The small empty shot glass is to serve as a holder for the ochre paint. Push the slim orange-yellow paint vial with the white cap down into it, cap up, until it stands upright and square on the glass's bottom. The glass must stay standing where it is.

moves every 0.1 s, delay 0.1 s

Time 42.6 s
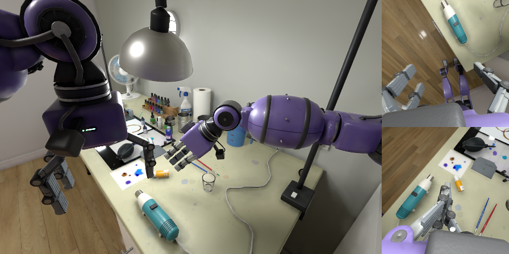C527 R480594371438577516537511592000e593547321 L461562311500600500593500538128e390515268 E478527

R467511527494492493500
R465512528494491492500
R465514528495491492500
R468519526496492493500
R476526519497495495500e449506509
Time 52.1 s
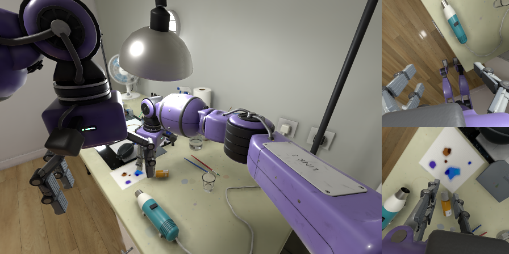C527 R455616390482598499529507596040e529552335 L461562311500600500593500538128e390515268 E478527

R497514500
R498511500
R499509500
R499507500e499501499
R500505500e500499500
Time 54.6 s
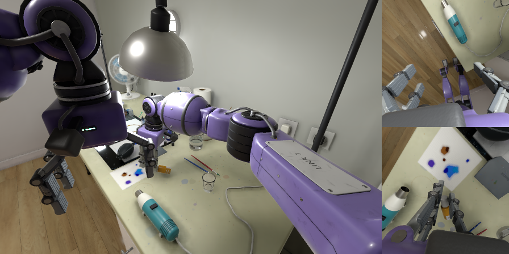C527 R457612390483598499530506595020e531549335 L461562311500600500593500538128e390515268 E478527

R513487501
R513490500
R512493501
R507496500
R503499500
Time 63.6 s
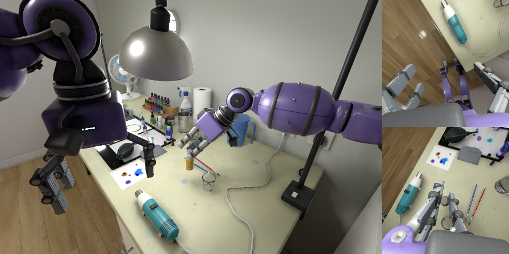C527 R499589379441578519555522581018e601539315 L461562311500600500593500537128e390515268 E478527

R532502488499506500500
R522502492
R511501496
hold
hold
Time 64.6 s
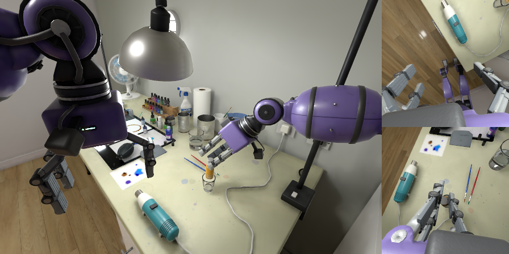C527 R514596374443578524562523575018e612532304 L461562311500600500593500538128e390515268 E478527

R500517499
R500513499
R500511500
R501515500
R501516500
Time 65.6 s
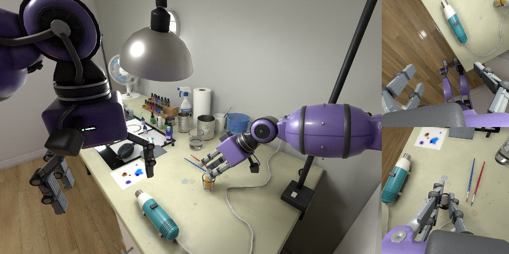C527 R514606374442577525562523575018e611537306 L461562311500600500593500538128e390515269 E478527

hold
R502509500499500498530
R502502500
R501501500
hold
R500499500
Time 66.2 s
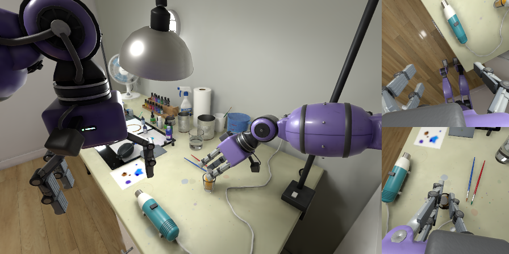C527 R514606374443579524562523575032e611536305 L461562311500600500593500538128e390515268 E478527

hold
hold
hold
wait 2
R502489499e501489497
R505477498e504484493
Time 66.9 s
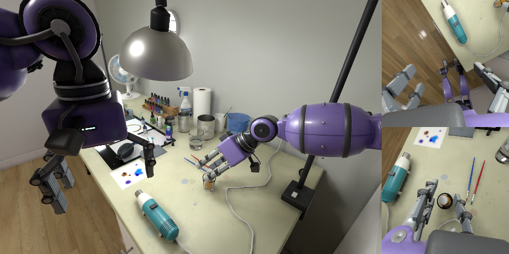C527 R514606373443579524563522575048e611534305 L461562311500600500593500537128e390515268 E478527

R510467495
R515465493
R515470494
R513479494
R508490496
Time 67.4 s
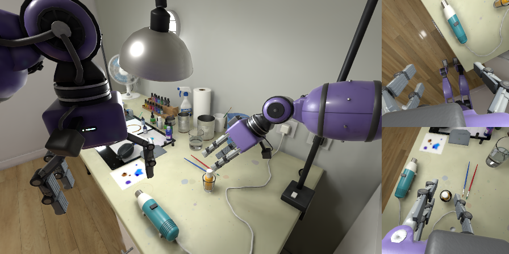C527 R521589371443579524563522575048e615524297 L461562311500600500593500538128e390515268 E478527

hold
hold
hold
hold
hold
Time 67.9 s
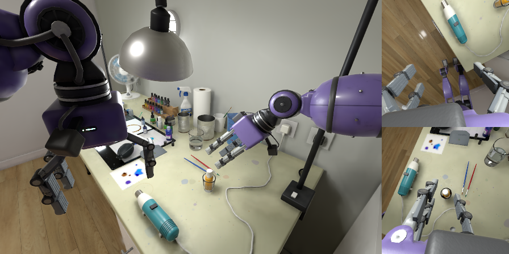C527 R522587370443579524563522575048e615523296 L461562311500600500593500538128e390515268 E478527

hold
hold
hold
hold
hold
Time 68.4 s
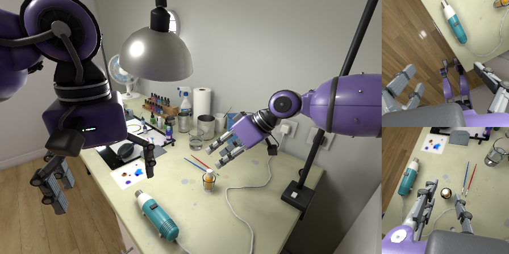C527 R522587370443579524563522575048e615523296 L461562311500600500593500537128e390515268 E478527

hold
hold
hold
hold
hold
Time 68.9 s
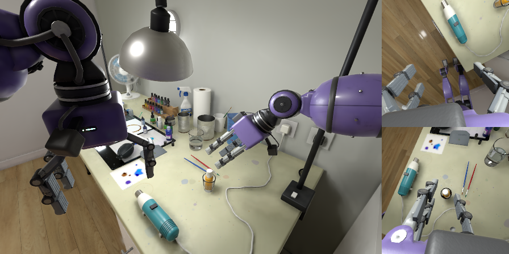C527 R522587370443579524563522575048e615523296 L461562311500600500593500537128e390515268 E478527

done
